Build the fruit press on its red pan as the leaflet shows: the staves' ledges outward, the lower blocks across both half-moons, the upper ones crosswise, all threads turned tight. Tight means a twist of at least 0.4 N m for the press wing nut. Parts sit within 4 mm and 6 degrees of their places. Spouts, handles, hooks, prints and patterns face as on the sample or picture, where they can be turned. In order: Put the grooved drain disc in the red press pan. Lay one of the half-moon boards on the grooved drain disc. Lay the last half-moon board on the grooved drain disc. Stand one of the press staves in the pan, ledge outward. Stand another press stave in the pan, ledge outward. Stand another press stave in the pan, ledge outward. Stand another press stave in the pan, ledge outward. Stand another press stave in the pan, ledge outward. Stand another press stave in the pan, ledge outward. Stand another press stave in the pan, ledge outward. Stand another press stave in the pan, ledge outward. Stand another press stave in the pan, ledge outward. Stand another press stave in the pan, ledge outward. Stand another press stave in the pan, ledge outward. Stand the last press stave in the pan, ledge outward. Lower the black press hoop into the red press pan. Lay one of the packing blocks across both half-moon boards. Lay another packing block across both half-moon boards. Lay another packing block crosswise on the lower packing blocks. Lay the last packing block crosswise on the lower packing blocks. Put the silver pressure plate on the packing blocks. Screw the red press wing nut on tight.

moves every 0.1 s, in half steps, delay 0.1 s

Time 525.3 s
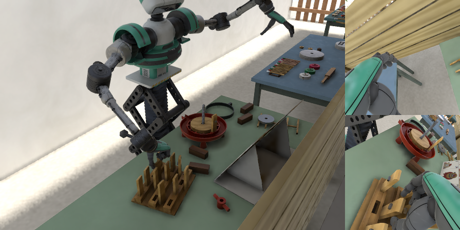C531 R480706496499600502553499585028t515517624i515577625m506544574r490540566l479539560e424624531 L642625661500600500405500531096t515532611i521375611m504375613r488374608l470378588e575621728

hold
Rt500503500i500497500
Rt500505500i500495500
R500498500i500495500
Rt500504500i500495500
Rt500504500i500495500
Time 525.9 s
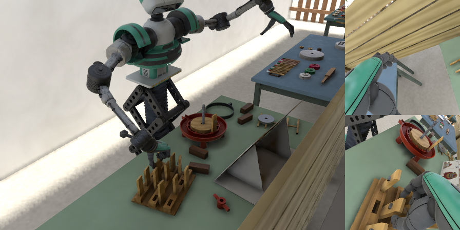C531 R480706496499600501553499585022t515520624i515573625m506544574r490540566l479539560e424624531 L642625661500600500405500531096t515532611i521375611m504375613r488374608l470378588e575621728

Ri500495500
Rt500504500i500495500
Rt500504500i500495500
Rt500502499i500496499
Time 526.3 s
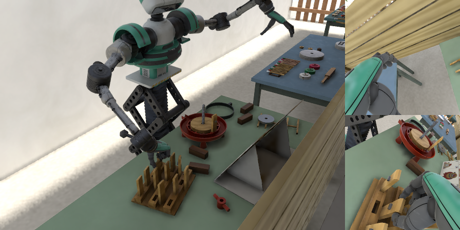C531 R480706496499600501553499585016t515524624i515567626m506544574r490540566l479539560e424624531 L642625661500600500405500531096t515532611i521375611m504375613r488374608l470378588e575621728

Rt501510498i502489497m500500498r500500498l500501498
Rt501518495i503482494m500500497r500500497l501500497
Rt502522494i503480493m500500497l501500497
R500498500t502522494i503480493m500500497r500500497l501500497
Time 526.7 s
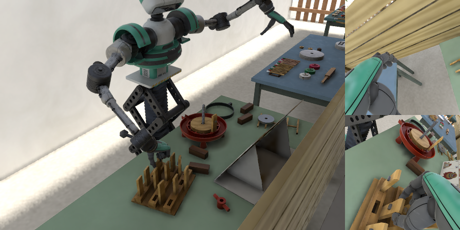C531 R480706496499600501553499585014t515525624i516565625m507544572r490540564l479539558e424624531 L642625661500600500405500531096t515532611i521375611m504375613r488374608l470378588e575621728

R500484500m500500497r500500497
R500468500m500500497l500500498
R500452500m500500497r500500497l500500498
R500442502
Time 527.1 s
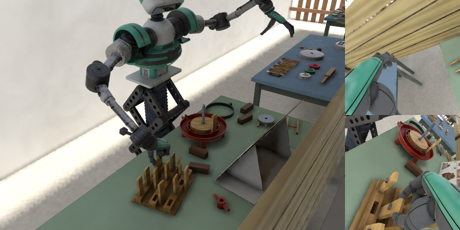C531 R480700495499600501553499585014t515526624i516565625m507544568r490540560l479539554e422622531 L642625661500600500405500531096t515532611i521375611m504375613r488374608l470378588e575621728

R500432502500502498500m500500497r500501497l500501498
R501428504500504500500
R510420514500510500500m500500497l500501498
R518416525500516500500m500501498r499501498
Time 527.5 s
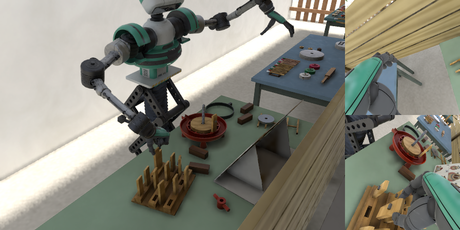C531 R481685497500600501556499583014t515526624i516565625m507544565r490541558l479540552e417618533 L642625661500600500405500531096t515532611i521375611m504375613r488374608l470378588e575621728

R531418544500526500500
R543428560500534502500
R555444572500538502500m500500499r500502499l500501499
R560458579500542500500
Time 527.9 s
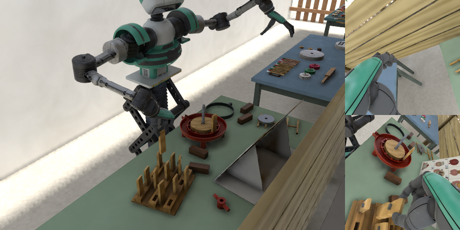C531 R489671508499600500573501569014t515526624i516565625m507545563r490542556l478541551e408614537 L642625661500600500405500531096t515532611i521375611m504375613r488374608l470378588e575621728

R563468583502544500500
R563476585502544500500
R565478586500544500500
R563478585500546500500
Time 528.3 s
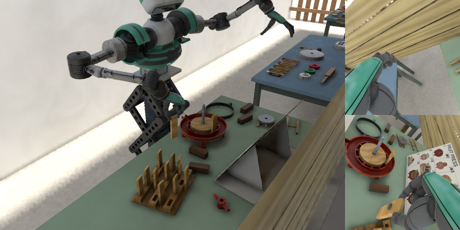C531 R502665525498600500590502543014t515526624i516565625m507545562r490543556l478542550e405612540 L642625661500600500405500531096t515532611i521375611m504375613r488374608l470378588e575621728

R563478587500546502500
R565478588502544502500
R565478586502544500500t503521493i502480493
R565478586500546500500e556508465
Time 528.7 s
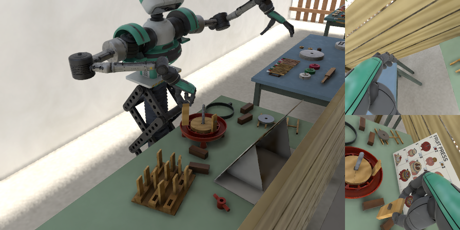C531 R516661543497600501599503513014t515526624i516565625m507545562r490543556l478542550e410613536 L642625661500600500405500531096t515532611i521375611m504375613r488374608l470378588e575621728

R563478585500546502500
R563476585500546502500
R565478586502546502500
R565478586502546500500
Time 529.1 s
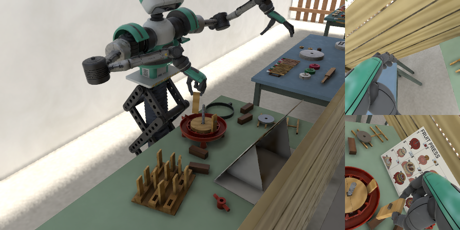C531 R529656561495600501598505481014t516526624i515565625m507545562r490543556l478542550e430615528 L642625661500600500405500531096t515532611i521375611m504375613r488374608l470378588e575620728

R565478586502546500500e656494485
R563480585502546502500
R556498578502544502500
R548522569502542502500
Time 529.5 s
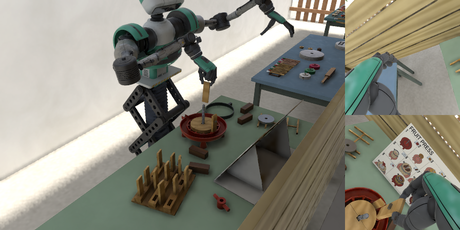C531 R542653578495600504587506451014t516526624i515565625m507545562r490543556l478542550e462614528 L642625661500600500405500531096t515532611i521375611m504375613r488374608l470378588e575621728

R536558552500534500500
R530584541500526500500
R526598537502520500500e556542529
R525598534502518500500e550542530
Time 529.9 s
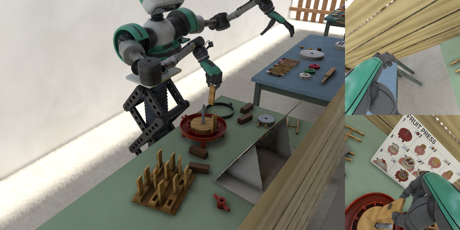C531 R549668588495600505575507434014t516526624i515565625m507545562r490543556l478542550e479621534 L642625661500600500405500531096t515532611i521375611m504375613r488374608l470378588e575621728

R523588532500516500500
R520576528500514500500t501521494
R515554521500510500500
R508536511
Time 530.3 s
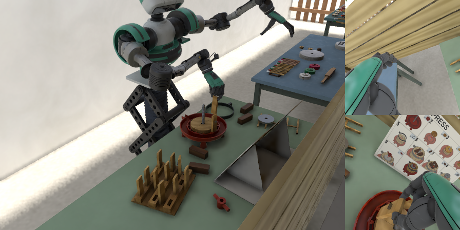C531 R553684593495600506568508427014t516526624i515565625m507545562r490543556l478542550e487629540 L643625661500600500405500531096t515532611i521375611m504375613r488374608l470378588e575621728

R503516505500502498500
hold
hold
hold
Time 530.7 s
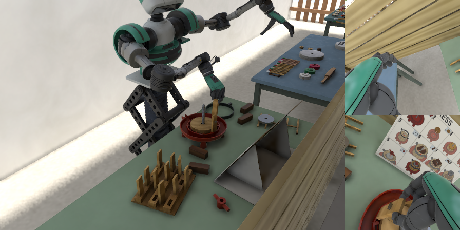C531 R553687594496600506567507426014t516526624i515565625m507545562r490543556l478542550e488630541 L642625661500600500405500531096t515532611i521375611m504375613r488374608l470378588e575621728

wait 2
R496506497502498502500
R491514494
R489518490504496503500
R491516492
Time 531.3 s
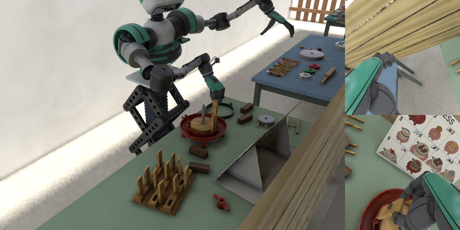C531 R552689593494600507568509427014t516526624i515565625m507545562r490543556l478542550e486631540 L642625661500600500405500531096t515532611i521375611m504375613r488374608l470378588e575621728

R493514495502498500500
R496512497t500521494
R500508498
R505502497
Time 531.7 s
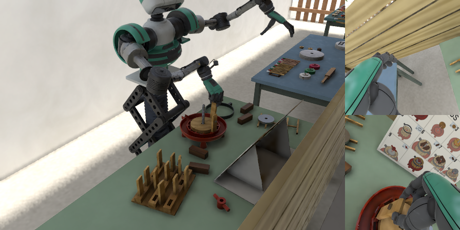C531 R551691592494599508569510428014t515526624i515565625m507545562r490543556l478542550e484632539 L642625661500600500405500531096t515532611i521375611m504375613r488374608l470378588e575621728

R505500495
hold
R500502498
R500506502498500500500
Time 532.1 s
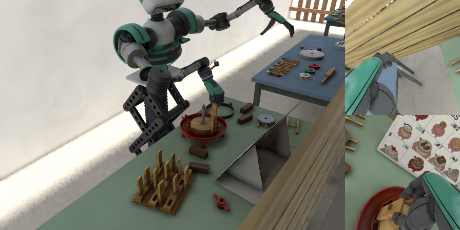C531 R552692592494599508569510428014t515526624i515565625m507545562r490543556l478542550e484632539 L642625661500600500405500531096t515532611i521375611m504375613r488374608l470378588e575621728

R499506508496500497500e509496506
R498504512495500495500
R498502512495500493500
R496506512495500495500
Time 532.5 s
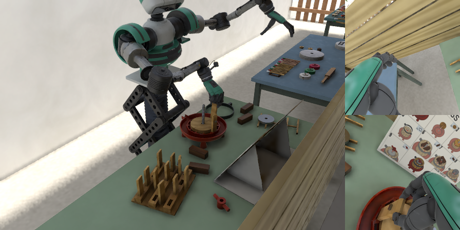C531 R552693593496600506569508428014t515526624i515565625m507545562r490543556l478542550e485632540 L642625661500600500405500531096t515532611i521375611m504375613r488374608l470378588e575620728

R494506509495500495500
R493510505495500495500
R492510501494500497500
R492508501496500497500
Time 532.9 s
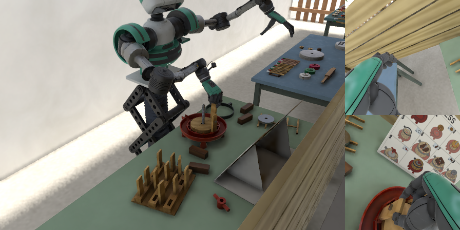C531 R551695594499600502569502428014t515526624i515565625m507545562r490543556l478542550e487633541 L642625661500600500405500531096t515532611i521375611m504375613r488374608l470378588e575620728

R494506499498500498500
hold
hold
hold
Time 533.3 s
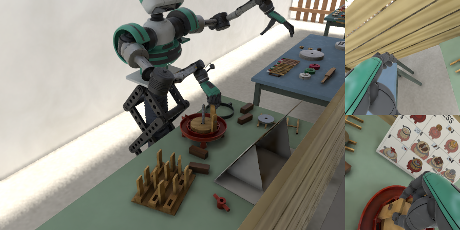C531 R550695594501600501569500428015t515526624i515566625m507545562r490543556l478542550e486634541 L642625661500600500405500531096t515532611i521375611m504375613r488374608l470378588e575620728

Rt501511497i502490497
Rt499500500i500499500
Rt500499500i500501500
Rt500498500i500501500
Rt500499500i500502500
Rt500498500i500502500
Rt500492500i500509500m500499504r500498504l500499503
Rt500494500m500499506
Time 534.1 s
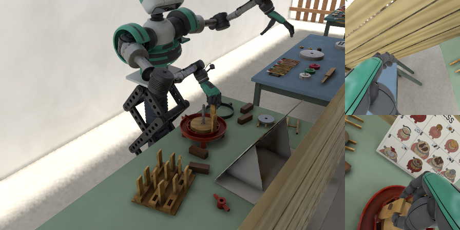C531 R550696594501600501569500428021t514521624i515571625m507544563r490542556l478541551e486634541 L642625661500600500405500531096t515532611i521375611m504375613r488374608l470378588e575620728

Rm500501507r500498507l501498506
Rm500500506l501499503
Rm500500505r500500504
Rm500499504r500500502l500500502
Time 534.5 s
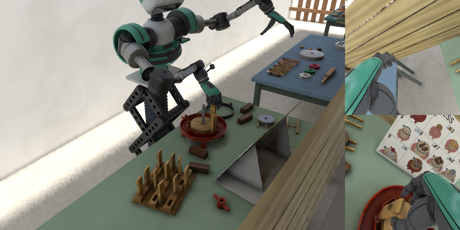C531 R550696594501600501569500428028t514517624i515577625m507544572r490540563l479540556e486634541 L642625661500600500405500531096t515532611i521375611m504375613r488374608l470378588e575620728

R500492500r500500502
R500476500r500500502
R498456498500498500500l500500502
R497440493500496500500
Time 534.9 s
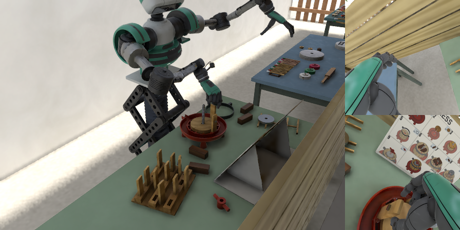C531 R550693594501600501570500428028t514517624i515577625m507543574r490541565l478539558e486633541 L642625661500600500405500531096t515532611i521375611m504375613r488374608l470378588e575620728

R487434478500486500500e470458471
R475436451500470500500l501500501
R469450432500454500500
R465468427500446500500
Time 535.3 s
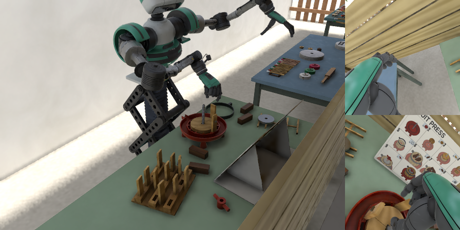C531 R546679586500600501582500443028t514517624i515577625m507543574r490541566l479539560e473623531 L643625661500600500405500532096t515532611i521375611m504375613r488374608l470378588e575620728

R465488429500444500500
R467504432500442500500
R465516429500442500500
R462520425500442500500
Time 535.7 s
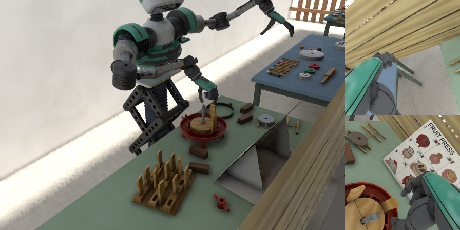C531 R539679571500600501598500481028t514517624i515577625m507543574r490541566l479539560e445619526 L642625661500600500405500531096t515532611i521375611m504375613r488374608l470378588e575620728

R460522421500442500500
R461522417500444500500
R461522417500444498500
R461522419500444498500
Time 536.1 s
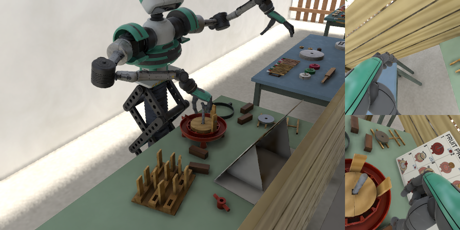C531 R531683557500600501599500516028t514517624i515577625m507543574r490541566l479539560e430617528 L642625661500600500405500531096t515532611i521375611m504375613r488374608l470378588e575620728

R460524421500444500500
R460522421500442500500
R459522418500442500500e509502497
R459522418500440498500e521502493
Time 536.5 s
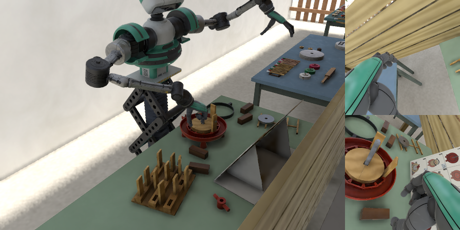C531 R523688540500600501585500552028t514517624i515577625m507543574r490541566l479539560e424617530 L642625661500600500405500531096t515532611i521375611m504375613r488374608l470378588e575620728

R459522418500440498500
R459522418500440500500
R459522416500442500500
R459524416500442500500
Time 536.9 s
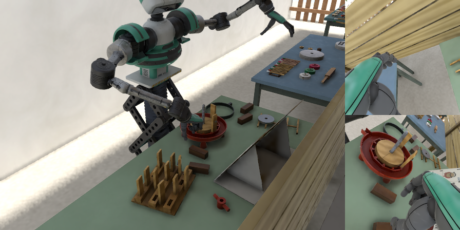C531 R514692522500600502556499583028t514517624i515577625m507543574r490541566l479539560e429618529 L642625661500600500405500531096t515532611i521375611m504375613r488374608l470378588e575620728

R459524418500444502500
R463522427498448502500
R470518438498458502500
R477512456498470502500e547504498
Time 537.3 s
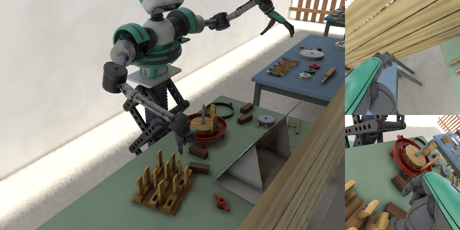C531 R505697505500600503519498598028t514517624i515577625m507543574r490541566l479539560e444623527 L642625661500600500405500531096t515532611i521375611m504375613r488374608l470378588e575620728

R486508473498480502500
R494502489
hold
hold
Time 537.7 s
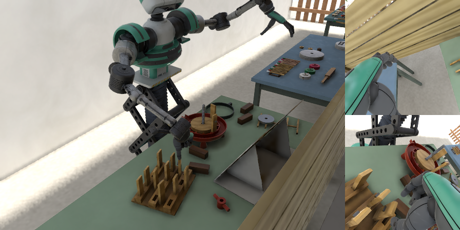C531 R503698501499600502510498599028t514517624i515577625m507543574r490541566l479539560e448623527 L642625661500600500405500531096t515532611i521375611m504375613r488374608l470378588e575620728

hold
R500508500
R500518500
R500526500
R500528500
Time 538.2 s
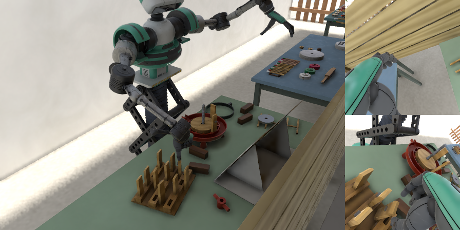C531 R503701501499600502511499599028t514517624i515577625m507543574r490541566l479539560e449625527 L642625661500600500405500531096t515532611i521375611m504375613r488374608l470378588e575620728

R500526500
R500520500
R502510500
hold
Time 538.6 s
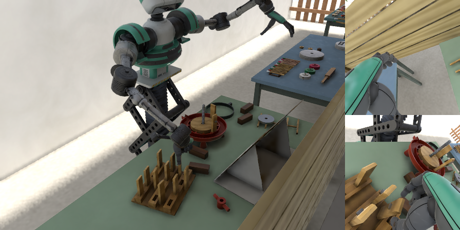C531 R503706501499600502511499599028t514517624i515577625m507543574r490541566l479539560e451627527 L642625661500600500405500531096t515532611i521375611m504375613r488374608l470378588e575620728

hold
hold
Rt500505500i500495500
hold
Ri500495500
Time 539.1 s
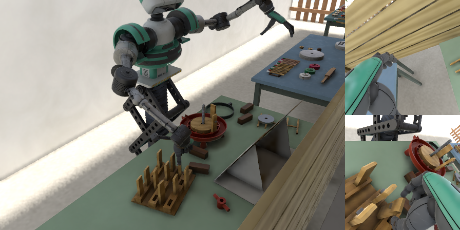C531 R504706501499600501511499599025t514519624i515574625m507543574r490541566l479539560e451627528 L642625661500600500405500531096t515532611i521375611m504375613r488374608l470378588e575620728

Rt500504500i500495500
Ri500495500
Rt500503500i500495500
Rt500504500i500495500
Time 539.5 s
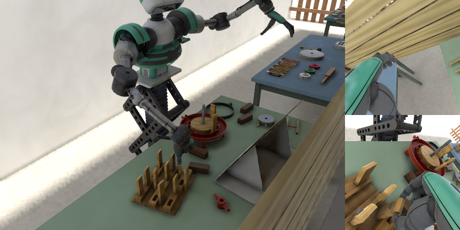C531 R504706501499600501511499599017t515523624i515568625m507543574r490541566l479539560e451627527 L642625661500600500405500531096t515532611i521375611m504375613r488374608l470378588e575620728

Ri500495500
Rt501504499i501496499
Rt501511497i502488496m500500498r500500498l500500498
Rt502519494i503481493m500500497r500500497
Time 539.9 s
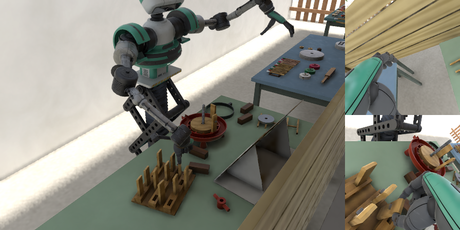C531 R504706501499600501511499599015t515525624i515566625m507543573r490541565l479539559e451627527 L642625661500600500405500531096t515532611i521375611m504375613r488374608l470378588e575620728

Rt502521494i503480493m500500497l501500497
R498492500t502521494m500500497r500500497
R500478500m500500497r500500497l501500498
R500458500m500500497l500500498
